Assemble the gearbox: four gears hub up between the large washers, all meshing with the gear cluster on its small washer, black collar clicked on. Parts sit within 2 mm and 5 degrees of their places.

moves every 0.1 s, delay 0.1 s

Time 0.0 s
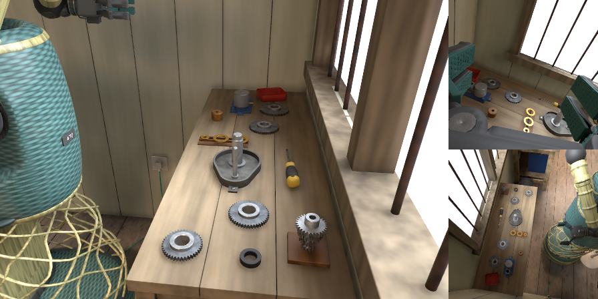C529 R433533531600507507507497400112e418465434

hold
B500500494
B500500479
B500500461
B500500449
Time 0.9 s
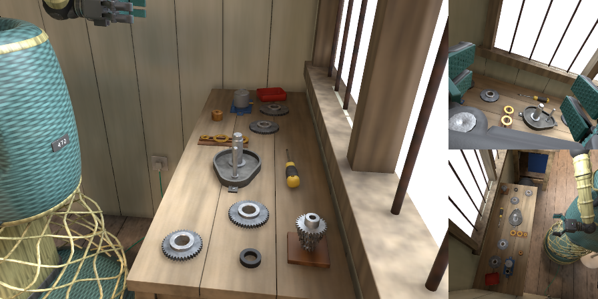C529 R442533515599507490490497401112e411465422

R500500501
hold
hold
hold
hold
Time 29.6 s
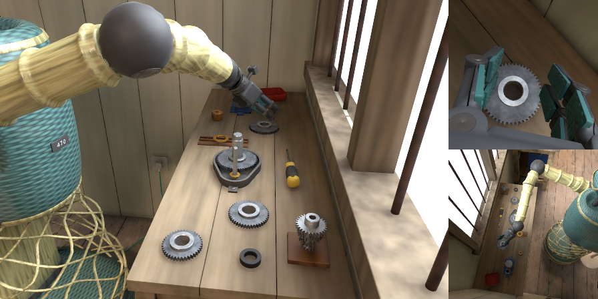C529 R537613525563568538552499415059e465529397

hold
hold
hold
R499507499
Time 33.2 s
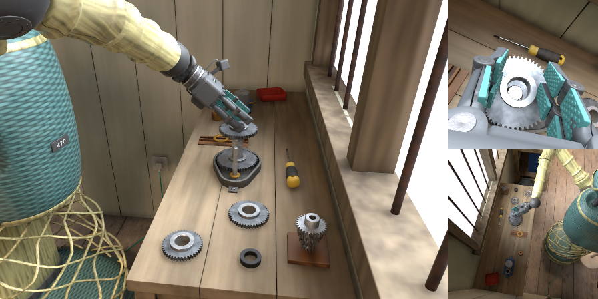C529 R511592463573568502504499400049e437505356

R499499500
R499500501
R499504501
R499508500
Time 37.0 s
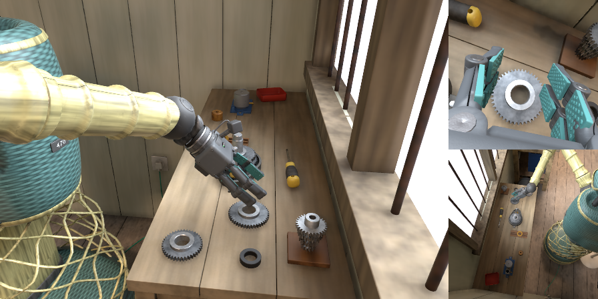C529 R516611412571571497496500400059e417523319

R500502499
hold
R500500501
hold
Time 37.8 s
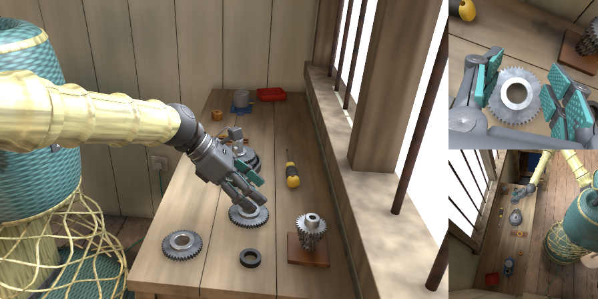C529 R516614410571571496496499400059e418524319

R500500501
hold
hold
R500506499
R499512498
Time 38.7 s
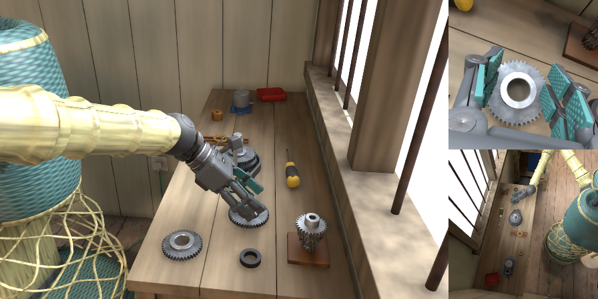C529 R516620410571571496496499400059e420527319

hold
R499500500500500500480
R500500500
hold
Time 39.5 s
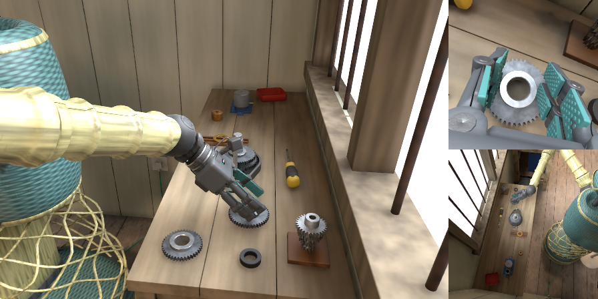C529 R515620410571571496496499400049e420528319

R499465502e487482500
R499454504
R498451513500499500500
R498453523500498500500
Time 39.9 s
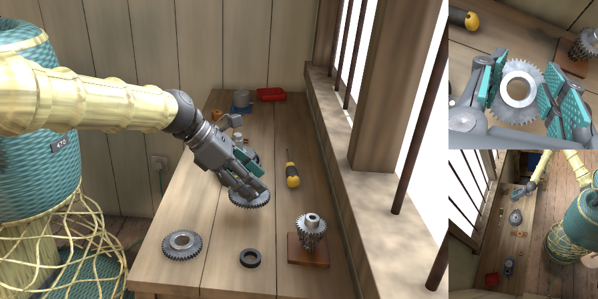C529 R515605411571571497496499400049e415520319

R497462535500496500500
R496473544500495500500
R495484551500494499500
R495492553500494500500
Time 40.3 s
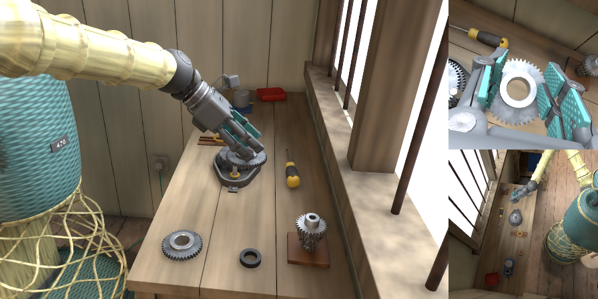C529 R514590427570571501502499400049e416509328

R495497553500494500500
R495500552500494500500
R494503551501494500500e526500530
R495504546501494500500
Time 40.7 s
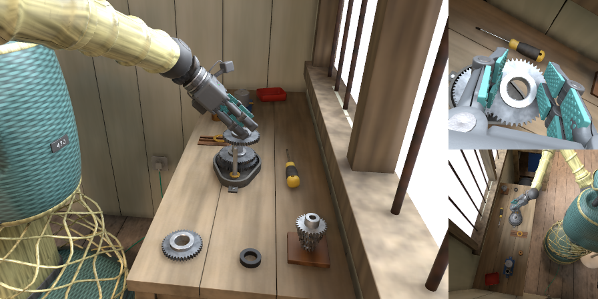C529 R512590450570571507511499401049e426504342

R497506533
R497506521500497500500
R498503510
hold
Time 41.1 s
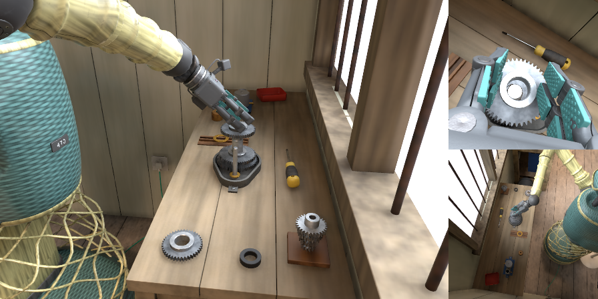C529 R511593464569571511516499401049e435505352

hold
hold
hold
R499504500
R499508500
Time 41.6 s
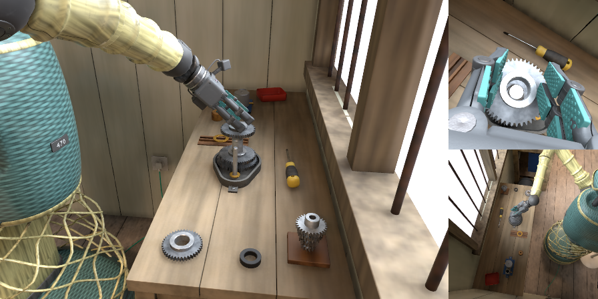C529 R511593464569571511516499401049e435505352

R499510500
R499510500
R499511500
R500512500
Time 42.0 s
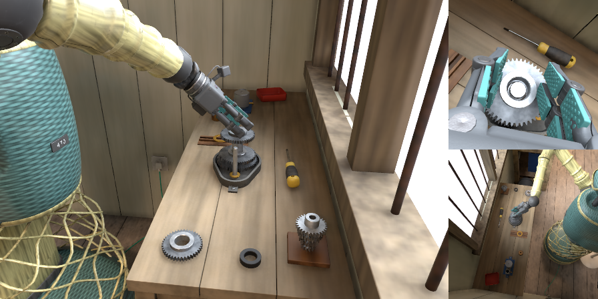C529 R511597463569571511516499401049e437508352

R500516500
R500520501
R499517501
R499511501
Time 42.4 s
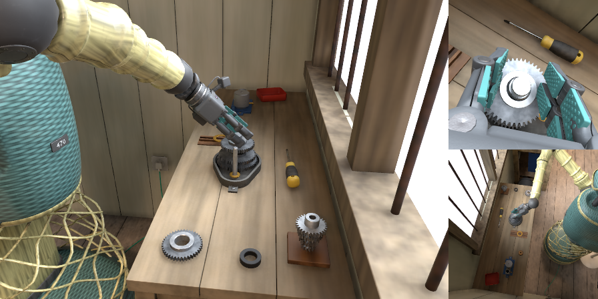C529 R511605463569571511516499401049e441512353

hold
R500501500500500500510
hold
hold
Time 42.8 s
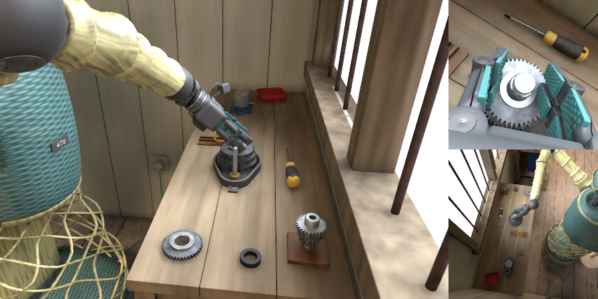C529 R511608463570571511517499401049e442514353

hold
hold
hold
hold
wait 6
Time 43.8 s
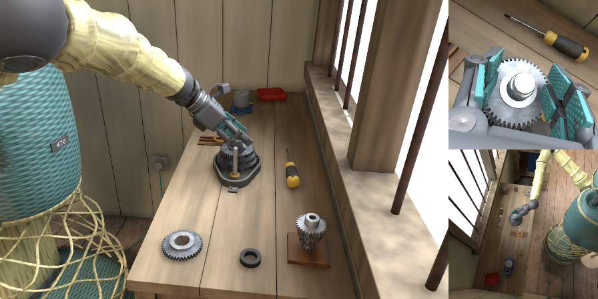C529 R511608463569571511516499401059e442514353

R499491500
R499481499
R499467497500501500500
R498459493500503500500
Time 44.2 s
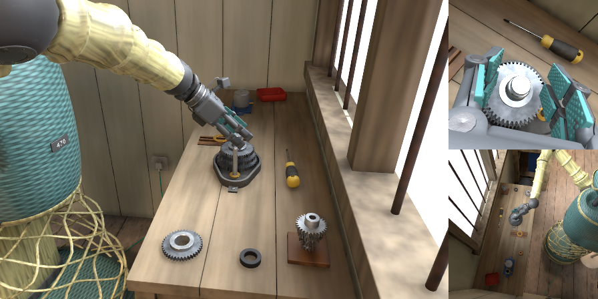C529 R511602463569571511516499401059e440511353

R494462485500507500500
R490471475500510501500
R487484465500514501500
R484497458500517501500
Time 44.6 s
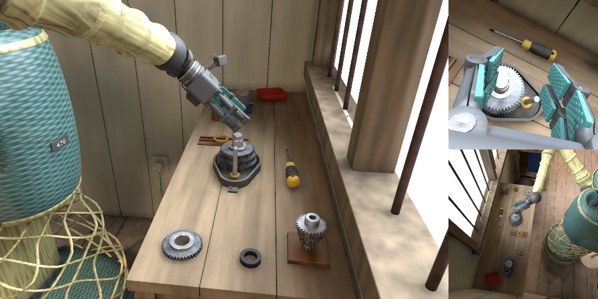C529 R508587455570571503504500400059e430502349

R483507455500518501500
R483514454500518502500
R483518454500518502500
R483519454500519502500
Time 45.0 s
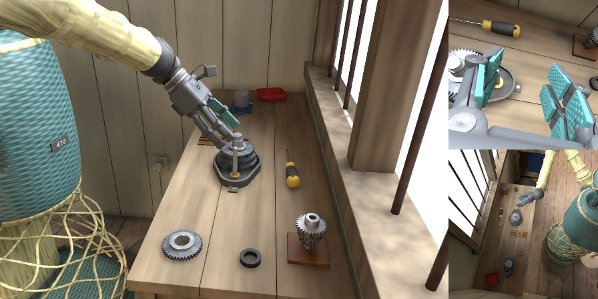C529 R500591435567573485478500402059e422500342

R483519454499519502500
R482519453499519502500e491508484
R482520454500519501500
R482520454500519501500
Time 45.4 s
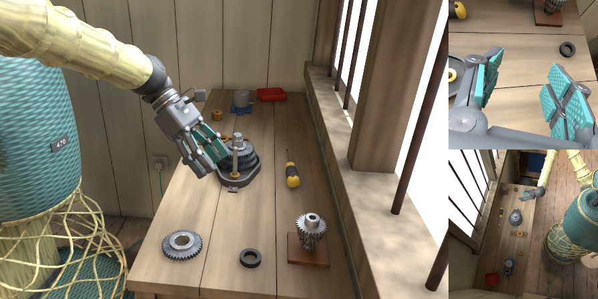C529 R492599415559574468452500412059e417502335

R482520454500518502500
R482520455500518502500
R484521456500518501500
R485521462500516501500
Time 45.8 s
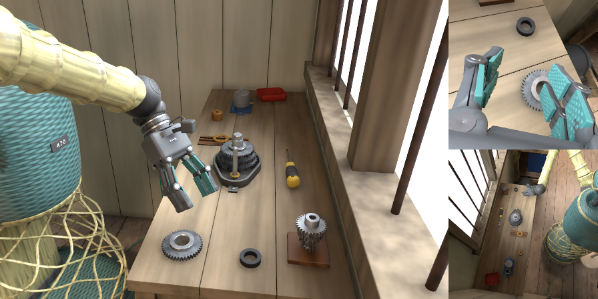C529 R484607395547576454431500428059e412506327

R489518473500512501500
R493514483500507501500
R497508493500503500500
R499503498
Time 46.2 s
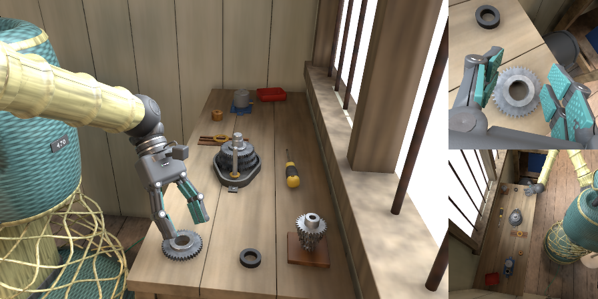C529 R480614385539576449421499439059e409511322

hold
hold
R499506499
R499511498
R500513499
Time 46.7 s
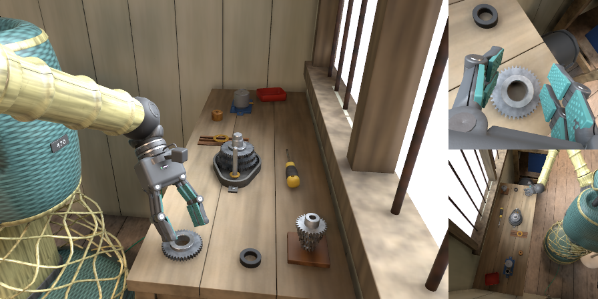C529 R479615384539576448421500439059e410512321

R500511500
R500507501
hold
hold
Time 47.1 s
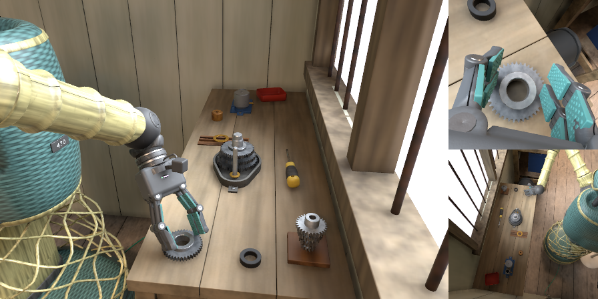C529 R479620384539576448421500439059e412514321

R500500500500500500479
hold
hold
R500500500
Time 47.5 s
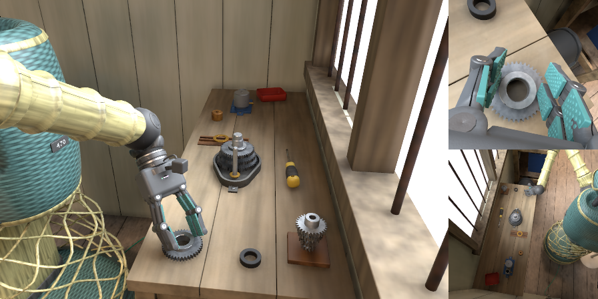C529 R479620384539576448421500439049e412514321

R500498500
R500491501
R501482504500499500500
R504471512500495500500e490488502
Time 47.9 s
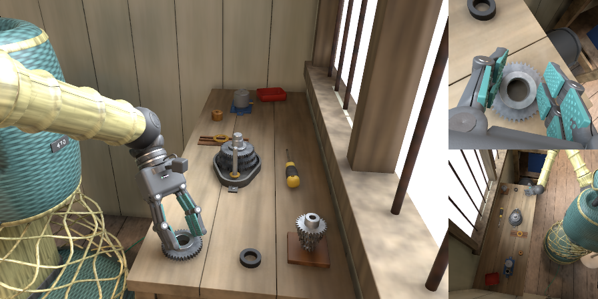C529 R480619384539576448421500439049e411513321

R508463521500490500500e490484506
R512465530500486500500e495483509
R514472536500484500500e501486512
R515479539500483500500e506491512
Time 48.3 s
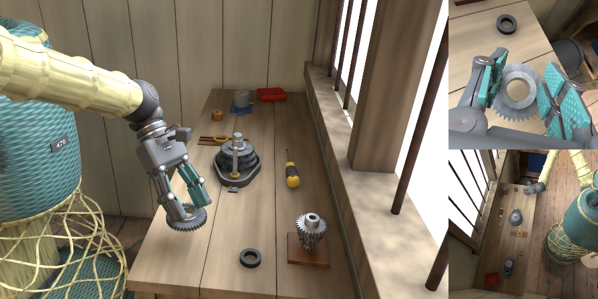C529 R483605392546576454430499429049e408507323

R515483539500482499500e507494512
R515486538500482499500
R515488538500482500500
R515489539500482500500
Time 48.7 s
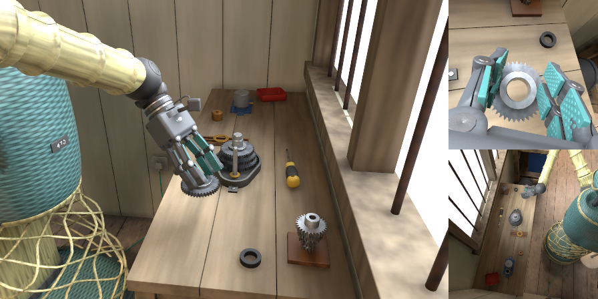C529 R490598409556576467450499413049e411503329

R515490539500481499500
R514489539501481499500
R514489538501482500500
R514490538500482500500
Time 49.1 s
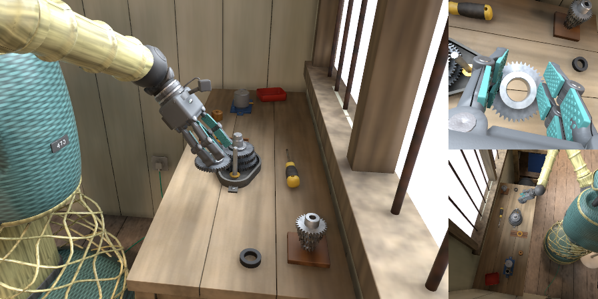C529 R496593426563576484476499403049e416502334

R515490539500482500500
R515490539500482500500
R514491538500482499500e515507508
R514493538501482499500
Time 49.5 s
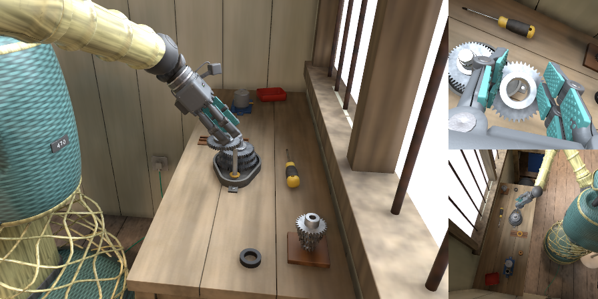C529 R503589442564576500502499400049e421502339

R514496537501482500500
R513501535501483500500
R511507530500486500500
R507512520500491500500
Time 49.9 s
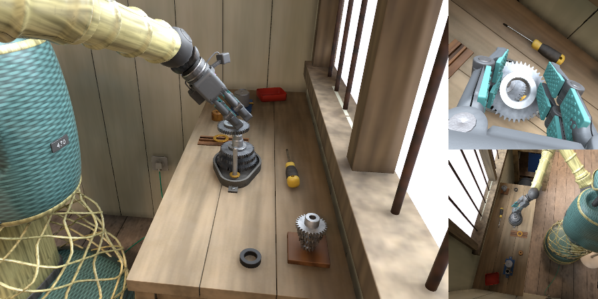C529 R509588458562576518528499404049e428506343

R504513510500495500500
R501509503
hold
hold
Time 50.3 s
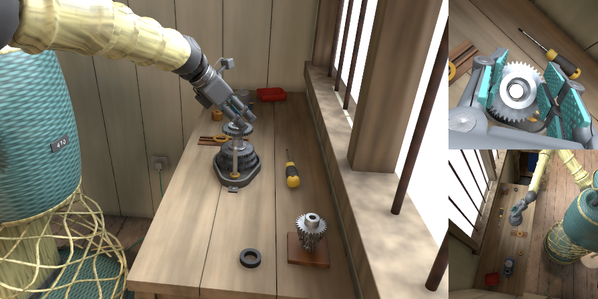C529 R512593464560576523537499407049e433509346

hold
R500504500
R500509501
R499511501
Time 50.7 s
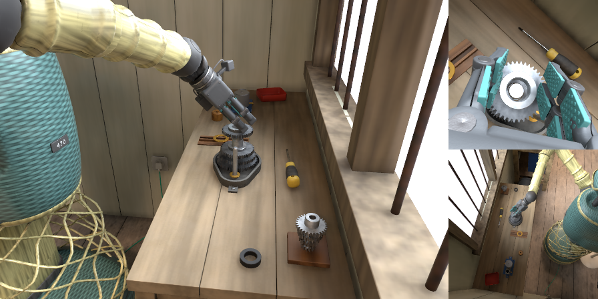C529 R512594464560576523537499407049e434509346

R499511500
R499512500
R500513500
R500512500
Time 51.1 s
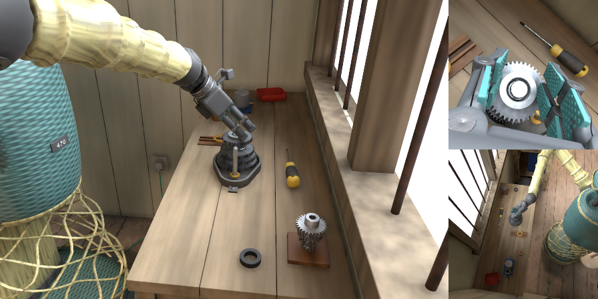C529 R512600464561576523537499407049e436512346

R499511501501500500500
hold
R499502501500500500510
hold
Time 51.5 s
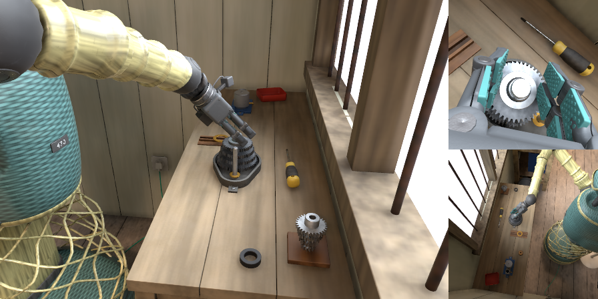C529 R512603464561576524537499407049e438515346

hold
hold
hold
hold
R501491499
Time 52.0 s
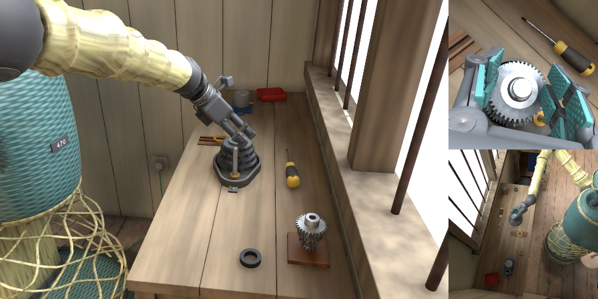C529 R511604464561576523537499407059e438515346

R501482497
R503473490501502499500
R506469481501504498483
R511473469501506496500
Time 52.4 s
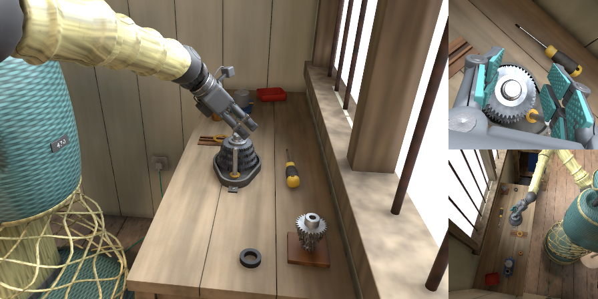C529 R513595461562575523535499406058e434511345

R514481459502507495500
R516492454502508494500
R516499451502509494500e483515470
R516504451501509494500
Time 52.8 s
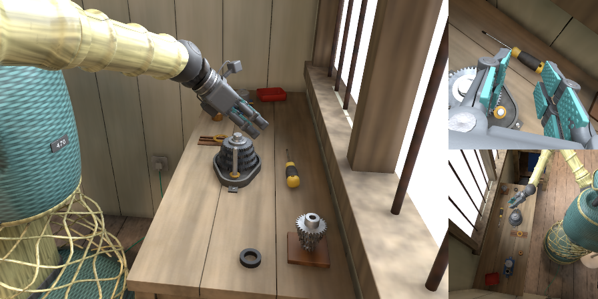C529 R519588443570569517524499403042e424511334

R517506451501509494500
R517507452501509493500
R516507451500509493500
R516507452500509494500
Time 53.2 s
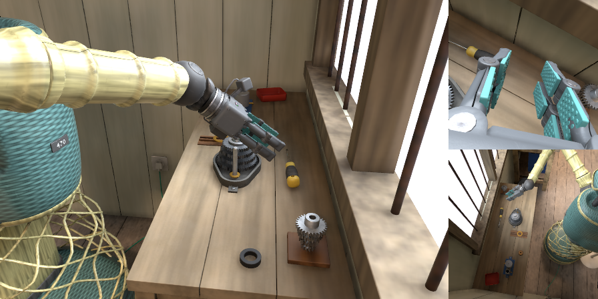C529 R526591421578562509511500401042e418519322

R517507452500509494500
R517506452500509493500
R516506452500509493500
R514506454500509494500
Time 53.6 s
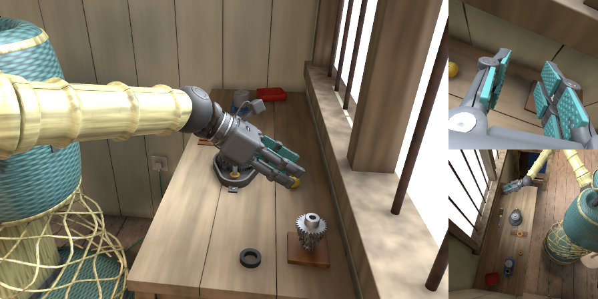C529 R533594400584554498498499400042e412527313

R513505459499508494500
R510504470499506496500
R507503480500504497500
R503501491
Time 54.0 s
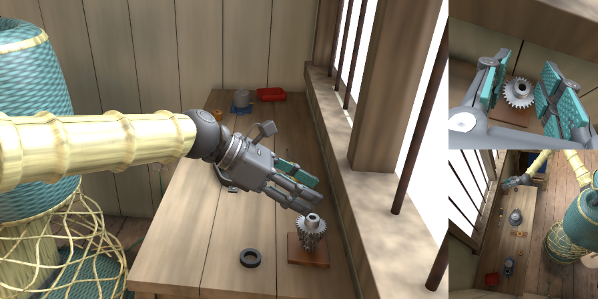C529 R537596384587549490488499401042e408534307

hold
R500500500
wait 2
R504503501
R507507501
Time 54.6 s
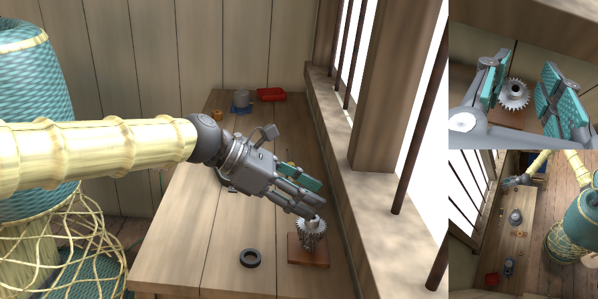C529 R538596382587547488487500401042e407535307

R507512501
R504514501
R502513501
R500511500
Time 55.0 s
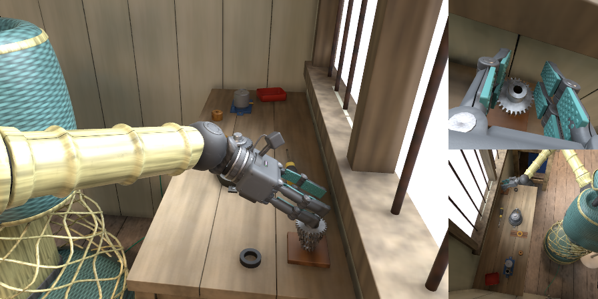C529 R541601382587547488487500401042e410537307

R500506500
hold
R500500501
R500500501499500500475
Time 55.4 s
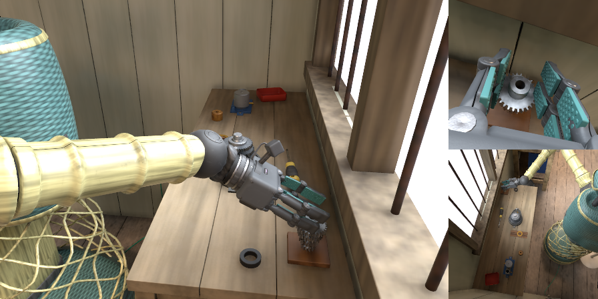C529 R541604382587547488487500401042e411539307

hold
hold
hold
R500498500
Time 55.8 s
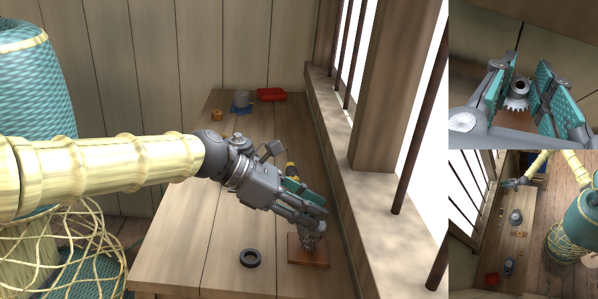C529 R541604382587547488487499401027e411539307

R500491500
R500482500
R499474501
R498472503
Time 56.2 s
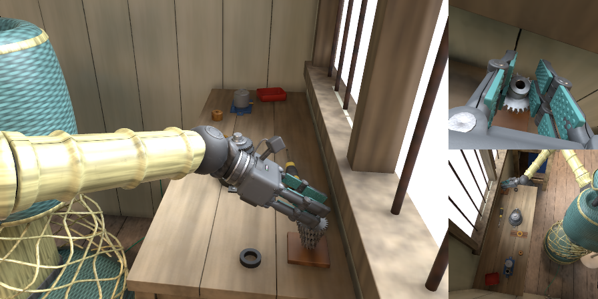C529 R541602382587547488487499401027e410537308

R494478510500499500500
R489487520500497500500
R483489531500495499500
R479487539500494499500
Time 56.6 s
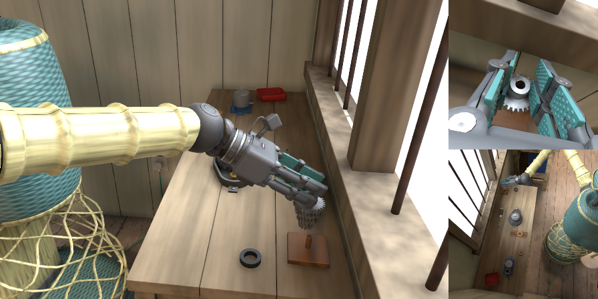C529 R539592386587548490489499401027e408531309

R476485543500493500500
R475485545500493500500
R475485546500493500500e506490509
R475486546500492500500e507490510
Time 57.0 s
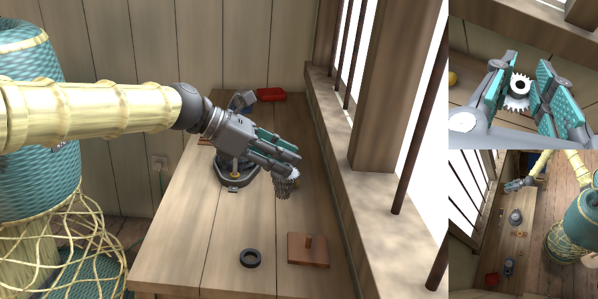C529 R529587404588547498498499400027e410526312

R475486545500492500500
R475485545500492500500
R475486545500493500500
R475488545500493499500
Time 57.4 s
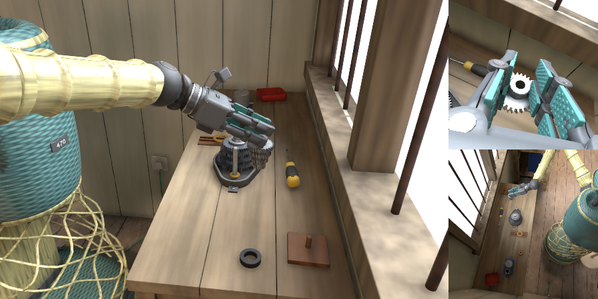C529 R519582422588548507509499400027e413521317

R477493542500493499500
R480497538500493500500
R486504526500495500500
R492507514
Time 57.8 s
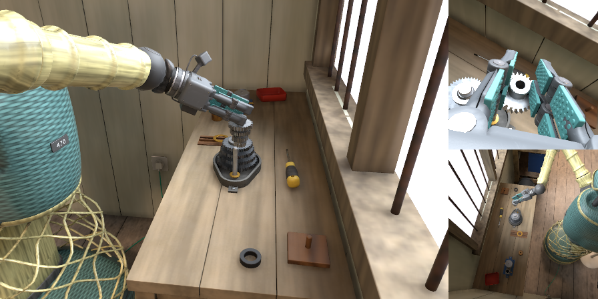C529 R508578442586547517520499402027e418515325

R497505505501499500500
R499501502
hold
hold
